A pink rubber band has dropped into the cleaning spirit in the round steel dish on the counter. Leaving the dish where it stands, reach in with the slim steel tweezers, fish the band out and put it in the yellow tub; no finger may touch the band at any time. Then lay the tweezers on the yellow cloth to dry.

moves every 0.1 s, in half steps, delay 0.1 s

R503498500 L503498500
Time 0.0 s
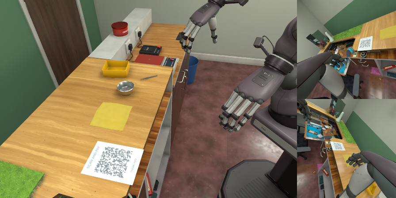C541 R549596445500600500412500453114t515476637i521609641m504609641r487610636l472611618e661549462 L561608361500600500588500547114t515524637i521391641m504391641r487390636l472389618e663549322

Rm500498500
Ri498500500m500476498r500488501l500497502
Ri496500500m501443479r501451491l498472508
Ri495500500m502434452r502429464l501433494
Ri496500500m502456447r504441438l505425459
Rm502483464r502472452l506455439
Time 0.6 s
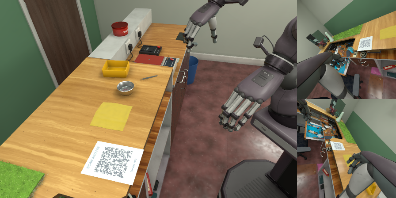C541 R549596445500600500412500453090t515475637i517609641m505552618r489559624l470576626e661549462 L561608361500600500588500547114t515524637i521391641m504391641r487390636l472389618e662549323

hold
Rm500499495r501499492l501504482
Rr500501494l501502495
Rr500501495 Lm500502500
Li498500500m500520499r500512501l500503502
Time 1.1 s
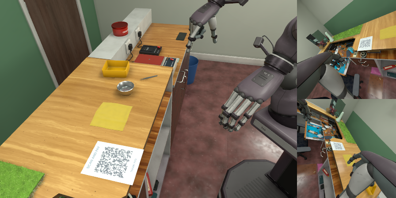C541 R549596445500600500412500453082t515475637i515609641m506535580r491531572l477532564e661549462 L561608361500600500588500547114t515524637i521391641m504391641r487390636l472389618e662549323

R503498498 Li496500500m500553482r501549491l498528508
Li495500500m502565459r502571464l501567494
Li496500500m503548444r504559438l505575459
Lr502528452l506545439
Lr502505473
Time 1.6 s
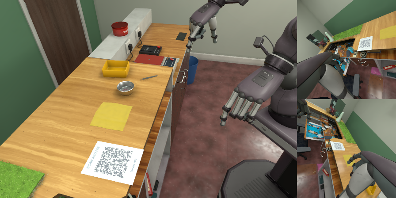C541 R549596445500600500412500453082t515475637i515609641m506535580r491532570l477532563e661549462 L561608361500600500588500547084t515525637i516391641m506460599r490463599l473458610e662549323

Lm500501495r500499490l501496482
Rt500501500i500499500 Lt500499500i500501500l501498495
R500502503500502500500t500511502i500488500 L500500500501500502500t500489502i500512500r500500498
R495506507500506500500t500514502i500488500 L497500505501502504500t500486502i500512500
R488516514500514500500t500515502i500488500 L490504513505504509500t500485502i500512500
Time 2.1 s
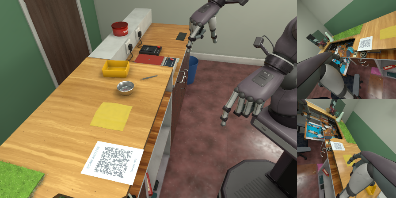C541 R549596445500600500412500453078t515477638i515606641m506535580r491532570l477532563e661549462 L561608361500600500588500547078t515523638i515394641m507465580r491467570l477468563e662549323

R480526523500524500500i500488500 L483506524507506515500i500512500
R472538532501532502500i500488499 L478508533509508521500i500512500
R466548540501540502500i500488494 L471510541510510525500i500512500
R459552545501544502500t500504498i500488486 L466510545512510528500t500496498i500512500
R459556548500546500500t500508496i500488484 L465512546514510530500t500491499i500512500
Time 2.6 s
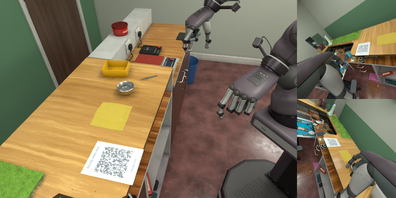C541 R544602450500600500405500469051t515493640i515584639m506535580r491532570l477532563e659547459 L557609366490599505590507543052t515507640i515415641m507465580r491468570l477468563e663549323

R456556548500548500500t500511490i500489489 L463512547514510530500t500489500i500512500
R457556549500548500500t500511485i500489496 L465514549514512530500t500489500i500512500
R456556548501548502500t500511485i501489499 L465514549512512531500t500491500i500512500
R457556549501546502500t500512491i501493500 L465514549512512531500t500492500i500512500
R457556549501546502500t500510497i501495500 L463514547512512531500t500493500i500505500
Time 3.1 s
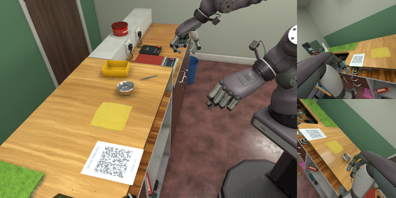C541 R535614460501600500400501502025t516509625i515565623m506535580r491532570l477532563e651544453 L548612377470594515590522538027t515492640i515435641m507465580r491468570l477468563e661549324

R457556549501546502500t500512499i500496500 L463514547514512530500t500492500i500504500
R456556548500548503500t500504500i500499499 L463514547514512530500t500492500
R456554548500548503500t500501499i501495497m500500498r500501498l500500498 L465514549514512530500t500489500
R458554546500548503500t500499500i500499500m500501500r500501500l501500500 L465516546514510530500t500497499i500505498l500500499
R459556548501548502500t501503500 L463516547514510530500t501488497i502514494m500500497r500499497l500500497
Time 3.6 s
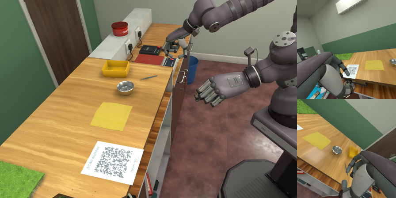C541 R525626470500600500406501535010t515521621i516559622m506535579r491532570l477532562e638543450 L539615387453584526587538533011t515480640i515442641m507465580r491468570l477468563e656549328

R457556549501548502500t501504500m500500501r500500501l500500501 L463514547515510532500t500496499i500504499m500499500r500500499l501500500
R457556549501548502500t500504499i500495498m500500499r500500499l500500499 L462514548513512533500t501488498i501508497m500500498r500500498l500500499
R457554549501548502500t500509497i502489495m500500496r500500496l500500497 L462514548513512533500t499502502i498491504m500500502r500501502l500500502
R456552548501548502500t500502500i501497499m500500501r500499500l500500499 L463514550513512533500
R456554548501548502500t500498501i499504502l500500501 L463512550515512532500i499492503
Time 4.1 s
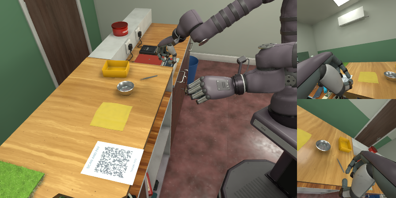C541 R516638481501600500423501564002t516527620i517554621m507535577r491533569l478532561e624547456 L530618397439570538580552530000t516468638i516451638m507465578r491468569l478468562e647553333

R456554548501548502500t500496502m500500503 L462512548515510532500
R456556548501546502500 L460514550514510530500
R459556548501546502500 L460516550514512530500
R461556547501542502500 L461516547515512532500
R462556543501536502500 L461516547515512532500
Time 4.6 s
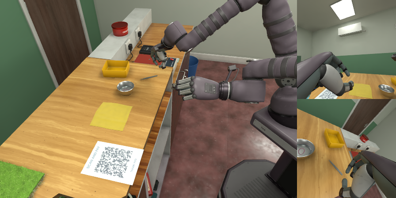C541 R506650491500600500448500585006t516526622i516558623m507535580r491532570l478532562e608556467 L521620408430552549570565530004t515474640i515443641m507465580r491468570l478468563e633561336

R467558536501526502500 L462516548513512533500
R472560532500518500500e449554533 L460516550513512533500
R478558527500510500500 L462516546514510530500
R482554522 L467514542513510526500
R488542517 L475512533509508521500
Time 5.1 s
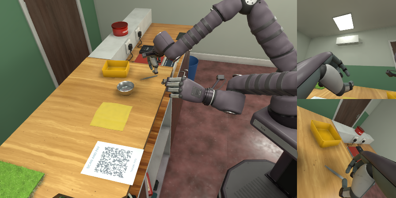C541 R499662498500600500465500594006t516526622i516558623m507535580r491532570l478532562e596567474 L511623419425532559557576531005t515474640i515443641m507465580r491468570l478468563e619575340

R493530511 L483508524508506517500
R497516505 L490504513
R498508501
hold
hold
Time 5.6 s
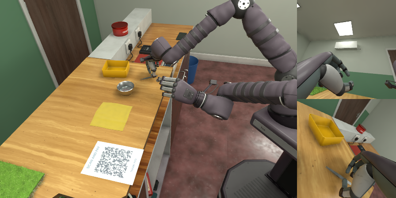C541 R497669501500600500466500594006t516526622i516558623m507535580r491532570l478532562e593571476 L507624424425521563550580533005t515474640i515443641m507465580r491468570l478468563e613583343

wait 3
R504494499 L504496499
hold
L506494498
R504496499
hold
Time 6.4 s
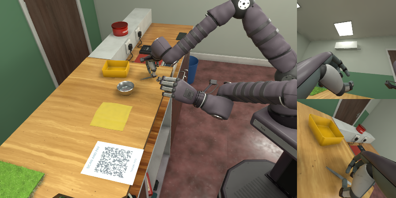C541 R497669501500600500466500594006t516526622i516558623m507535580r491532570l478532562e593571476 L507624424425520563550580533005t515474640i515443641m507465580r491468570l478468563e613583343

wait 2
R504500499
R504502499
R504506499
R504508499
R504510499
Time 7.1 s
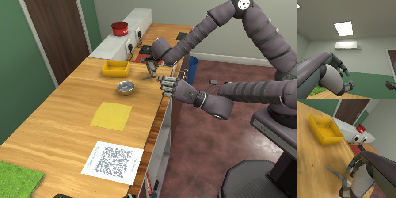C541 R497669501500600500466500594006t516526622i516558623m507535580r491532570l478532562e593571476 L508624424425520563550580533005t515474640i515443641m507465580r491468570l478468563e613583343

R504510499
R504512499
R504512499
R503512500
R503510500
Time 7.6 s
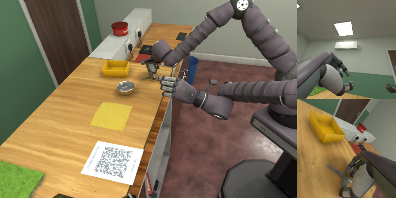C541 R498672501500600500465500594006t516526622i516558623m507535580r491532570l478532562e592572476 L507624424425520563550580533005t515474640i515443641m507465580r491468570l478468563e613583343

R503508500
R502506499
hold
R502496499
hold
hold
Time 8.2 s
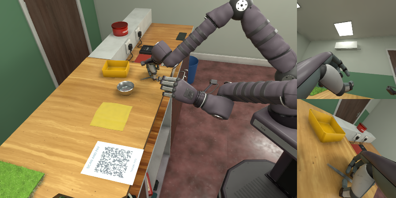C541 R498673501500600500466500594005t516526621i516558622m507535580r491532570l478532562e592573477 L508624424425520563550580533005t515474640i515443641m507465580r491468570l478468563e613583343

hold
R504498499i500501501
R504498499
Rt501505500i501495500
hold
Ri500495500
Ri500495500
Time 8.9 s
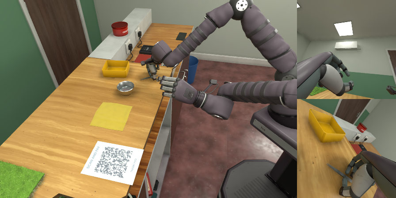C541 R498673501500600500466500594001t517529622i517555623m507535580r491532570l478532562e592573476 L507624424425520563550580533005t515474640i515443641m507465580r491468570l478468563e613583343

Rt500501500i500495500
Rt500501500i501495500
Rt500503500i501495500
Rt500499499i500499499
Rt500502499i500498498m500501498r500501498l500500499
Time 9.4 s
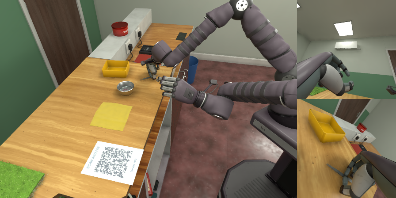C541 R498673501500600500466500594000t517531622i518550623m507535579r491532570l478532562e592573476 L508624424425520563550580533005t515474640i515443641m507465580r491468570l478468563e613583343

Rt500503498i500497497m500500496r500500496l500500497
Rm500500496r500500496
Rm500500496r500500496l500500497
Rt500504499m500500496r500501496l500501497
Rm500500496l500501497
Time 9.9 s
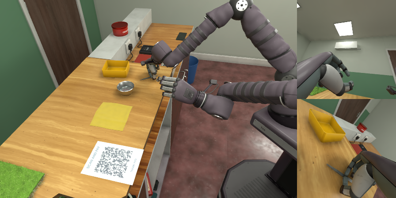C541 R498673501500600500466500594000t517531621i517549622m507535575r491532565l478532559e592573476 L507624424425520563550580533005t515474640i515443641m507465580r491468570l478468563e613583343

Ri501497499m500500496r500501497l500501497
hold
Rt501503499m500501497r500501498l499501498
R502496499i500497499r500502499 L501498502
R502490496t500502499m500501500 L498500504
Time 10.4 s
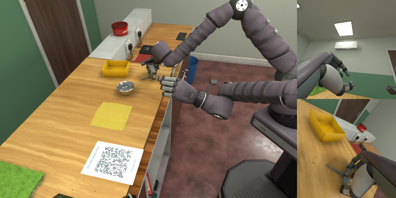C541 R498673501500600500466500594000t517531621i518550622m507535569r491534561l478534555e592573476 L508624424425520563550580533005t515474640i515443641m507465580r491468570l478468563e613583343

R499478493500496497500 L493500508
R497462487502490493500m500500502r500499501l500500501 L489502512
R494442477503482488500m500500502 L484502515
R491428463502474480500i500498500r500499502 L481504518
R485418446503468475500m500500502l500499501 L479506519
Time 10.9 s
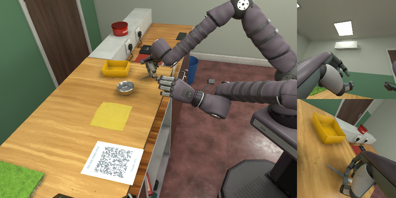C541 R497669499503600501461501592000t517532621i517549622m507536570r491534561l477534555e592571475 L505624426425520563550580533005t515474640i515443641m507465580r491468570l478468563e612585345

R482418432505464471500 L479504519
R476422419505462471500 L478506520
R475426410505460471500 L478506520
R474430406505460468500 L478504520
R474432403505460468500r500500501e455526472 L479504519
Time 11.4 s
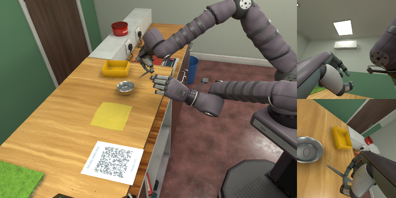C541 R494653486521597507441508580000t517532621i517549623m507536571r491534562l477533556e590570470 L500626430425521563550580533005t515474640i515443641m507465580r491468570l478468563e610589349

R476434402505460468500e449532469 L479504519
R476434402504460469500 L478506520
R477434403504460469500 L478504520
R477434403505462471500 L478504520
R479440409504464473500 L482504519
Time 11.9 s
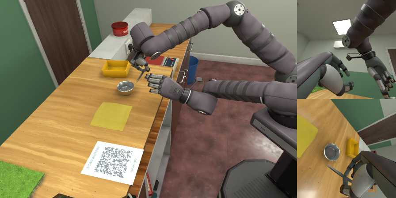C541 R489639467539590518424521561000t517532621i517549623m507536571r491534563l477533556e580575463 L495628434425521563550580533005t515474640i515443641m507465580r491468570l478468563e608594353

R482448420504468476500 L484504515
R487460439502476480500 L489502512
R492470458502482486500 L492500509
R497482477
R501490489
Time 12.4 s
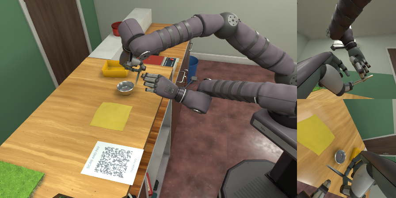C541 R485629453548583529417533545000t517532621i517549623m507536571r491534563l477533556e571581451 L491629438425521563550580533005t515474640i515443641m507465580r491468570l478468563e606598357

Rt501502500i501497498l500500501
R503498498502500499500
hold
hold
hold
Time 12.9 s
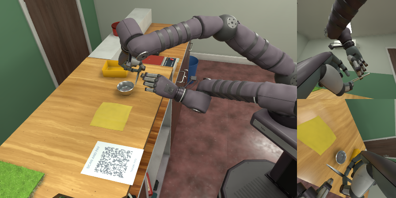C541 R484628452549581531416534543000t517532622i518549623m507536572r491534563l477533557e570582449 L491629438425520563550580533005t515474640i515443641m507465580r491468570l478468563e606598358

L498498501498500504500
L492500506498498507500
L483504514497498510500
L478506520499498511500
L475506523497498510500
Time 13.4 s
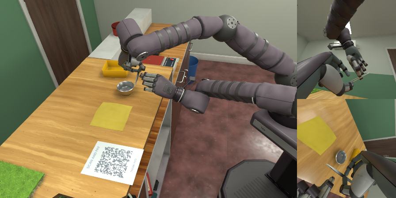C541 R484628452549581531416534543000t518532622i518548623m507536572r491534563l477533557e570582449 L489629439424519562548582533005t515474640i515443641m507465580r491468570l478468563e606600360

L475506520499498508500
L480502516
L486502511
hold
hold
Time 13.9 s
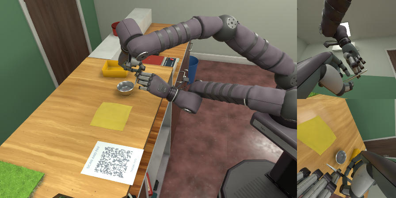C541 R484628452549581531416534543000t518532622i518548623m507536572r491534563l477533557e570582449 L484630443423516562543584533005t515474640i515443641m507465580r491468570l478468563e605609366

hold
Lt500493500i500506500
hold
Lt500494500i500506500
Lt500495500i500506500
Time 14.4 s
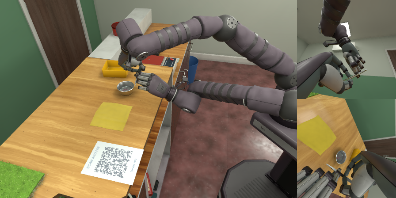C541 R484628452549581531416534543000t518532622i518548623m507536572r491534563l477533557e570582449 L483630444423516562543584533000t515468640i515448641m507465580r491468570l478468563e605609367

Lt500499499i500502499
Lt500495498i500505497m500500499r500499499l500500499
Lt500491497i501508496m500500496r500500496l500500497
Lt501491498r500500496
Lt501492498m500500496r500500496l500500497
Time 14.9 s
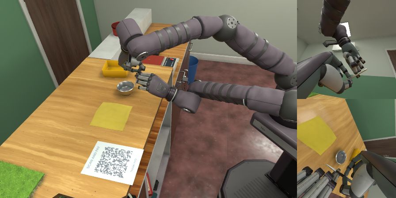C541 R484628452549581531416534543000t518532622i518548623m507536572r491534563l477533557e570582449 L483631444423516562543584533000t515466639i515451640m507465578r491468568l478468561e605609367

Lm500500496r500499496l500499497
Lm500500496l500499497
Rt500501500i500499500 Lm500500496r500499497l500499497
Rt500501500i500499500 Lm500500496r500499497l500499497
Rt500498500i500502500
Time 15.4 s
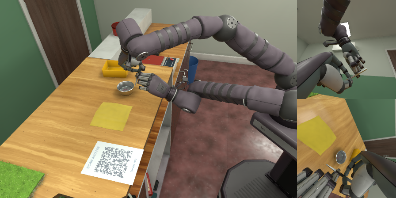C541 R484628452549581531416534543000t518532622i518548623m507536572r491534563l477533557e570582449 L484631444423516562543584533000t515466640i515451640m507465572r491467562l478467556e605609367

Rt500495501i500505500 Lm500500496r500499497l500499497
Rt499492501i499510499m500500502r500499502l500500501
Rt498491502m500499505r500499504l500499503 Lt500493498i501507497m500499497r500499498l500499498
Rt498493500i499505500m500499506r500499505l501499504
Rt499500499m500499505r500499504l501499504 Lm500498499r500498499l499499499
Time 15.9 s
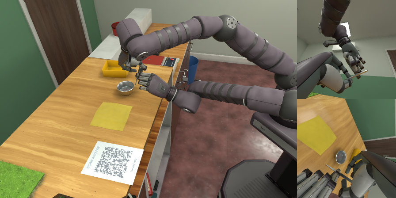C541 R484628452549581531416534543009t516523623i517558622m507535575r491533566l477532559e570582449 L484630443423516561543584533000t515464639i515451640m507464567r491465558l478465553e605609367

R503494498t500503498
R500490497t500504499m500500502
R495482494498498501500r500500501l500500501
R490472490497496502500
R488464484494492505500
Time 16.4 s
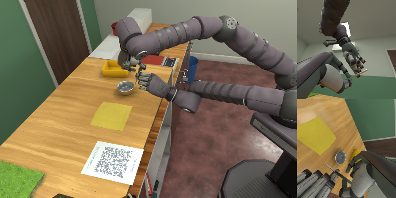C541 R484627451549582531416534543006t516525622i517559623m507535580r491532570l478532562e570583449 L483630443423516561543584533000t515464639i515451640m507462566r491464558l477464552e605609367

R486456483489486506500
R489456483485480507500
R493456485479476509500
R496458485476472512500
R497458487473470511500
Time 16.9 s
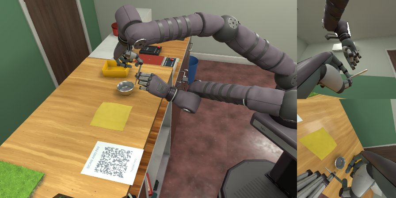C541 R480619448542586528410534529006t516526622i517559623m507535580r491532570l478532563e570582447 L483631443423516562543584533000t515464639i515451640m507462566r491464558l477464552e605609367

R497462487475470510500
R497464487477472510500e514492527
R498470491482478509500e509494524
R499476493485484507500
R502484496491490505500
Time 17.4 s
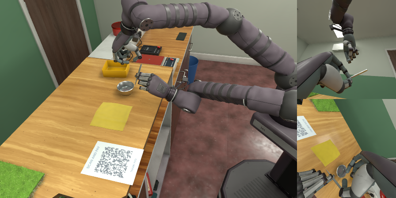C541 R478613445531593521405530506006t516526622i517559623m507535580r491532570l478532563e574578453 L483631443423516561543584533000t515464639i515451640m507462566r491464558l477464552e605609367

R503492498494494502500
R503496498
hold
hold
hold
hold
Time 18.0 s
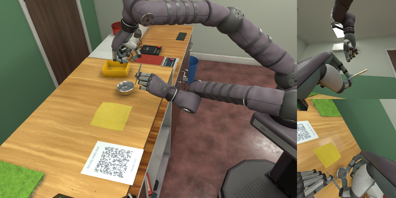C541 R478612445529594519404529502006t516526622i517559623m507535580r491532570l478532563e575577454 L483630444423516561543584533000t515464639i515451640m507462566r491464558l477464552e605609367

hold
R504498499
hold
R507498499
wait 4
Rt500499501i499502502
Rt501491510i498512510
Rt501474518i498525515
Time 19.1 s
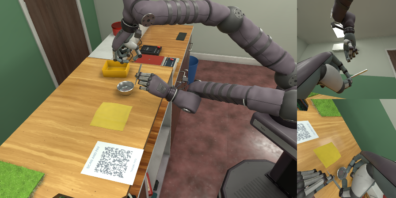C541 R478612445529594519404529502007t516525623i516560624m507535580r491532570l478532563e576577454 L483630443423516561543584533000t515464639i515451640m507462566r491464558l477464552e605609367

Rt502460515i499542514
Rt500463505i501533507
Rt498476498i501521502
Ri501509500
Ri500505500
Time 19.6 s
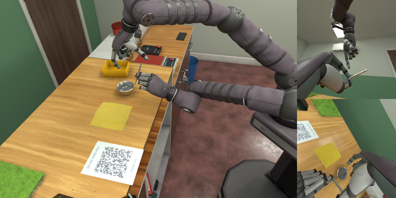C541 R478612445529594519404529502078t516477638i515606641m507535580r491532570l478532563e576577454 L483630443423516561543584533000t515464639i515451640m507462566r491464558l477464552e605609367

hold
Rt500511502i500488500 L504496499502500499500
R503496498498498501500t500518502 L503496498503502498500
R503494498497496502500t500516501i500489499 L502496496508502494500
R503494498494492502500t500512500i500489500 L501498494514504492500
R504492499492490503500t500512500i500488500 L499498493520506487500
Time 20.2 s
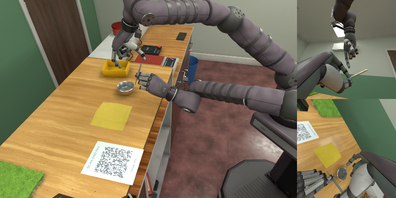C541 R478612445528594518404529501058t515492640i515597641m507535580r491532570l478532563e576576455 L483630443423516562544583534000t515464639i515451640m507462566r491464558l477464552e605609367

R506492498490488503500t500512500i500487500 L500498490525508483500
R506490498488486504500t500511500i500488500 L498496488528508480500
R505490496487484506500t500509500i500488500 L501496489529508479500
R505488496487484506500i500488500 L500498490529510479500
R505488496487484506500t500504500i500488500 L498498488531510478500
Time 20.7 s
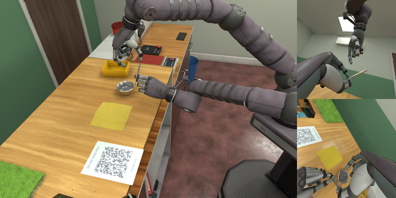C541 R478611444525596514404526490032t515509640i515577641m507535580r491532570l478532563e578575458 L483630442428513568555571544000t515464639i515451640m507462566r491464558l477464552e604609364

R506488498487484506500t500503500i500488500 L498498488531510478500
R506490498488486507500t500504500i500488500 L500498490529508479500
R506490498487486506500t500506500i500495500 L500498487529508479500
R505490496487486506500t500508500i500496500 L498498488529508479500
R505490496487484506500i500499500 L498498488529510479500
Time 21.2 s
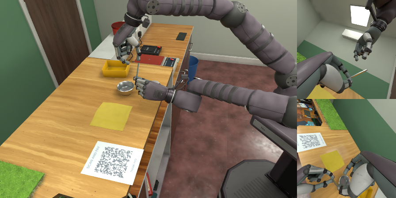C541 R478609444519598508405520478016t515516640i515560641m507535580r491532570l478532563e581574462 L482630441435509575568551553000t515464639i515451640m507462566r491464558l477464552e603609359

R506490498487484506500t500502499i500494498m500500498r500500499l500500499 L500500490529510479500
R506490498487484506500t500504500i500499500m499500500r500500501l499500500 L500500490529510479500
R504490499487484506500t500501500i500499500r500500501l499500500 L500498490529508479500
R503490498487484506500t500503500i500498500m500500499r500500498l500500498 L500498490531508478500
R503490498487486506500t500501500i500499500m500500501r500500499l501500500 L500498490531510478500
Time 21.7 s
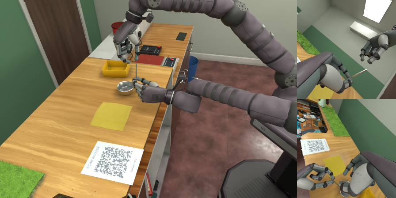C541 R478607443515599500407514465007t515524640i515557640m506535579r491532571l477532562e582574465 L482630439440502580577528557000t515464639i515451640m507462566r491464558l477464552e602610355

R505490496488486504500t500504499i500497499m500500498r500500498l501500499 L501498492528510480500
R506492498488486504500t500501500i499500500m500500501r500500501l500500501 L500500490525508483500
R506494498488484504500t500501500i500502500 L501498492522506485500
R506498498487484506500 L502498493517504489500
R504500499487486506500
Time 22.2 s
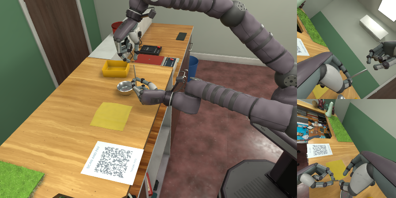C541 R478606442512599493411508455004t515526639i515556640m507534579r491532569l478532562e582576467 L481630437445494583583505555000t515464639i515451640m507462566r491464558l477464552e602611352

R504504499489488506500 L503498498505502496500
R506506498491490505500
R504506499492492503500
hold
R504500499
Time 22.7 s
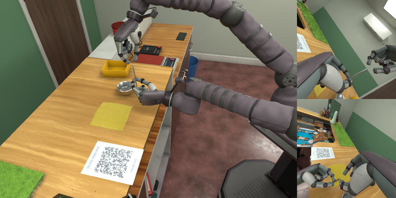C541 R478607442510599487415501447005t515526639i516557640m507535579r491532570l478532562e583577471 L481630437446492584584500554000t515464639i515451640m507462566r491464558l477464552e602611351

R504498499500498500500
hold
hold
hold
R504504499
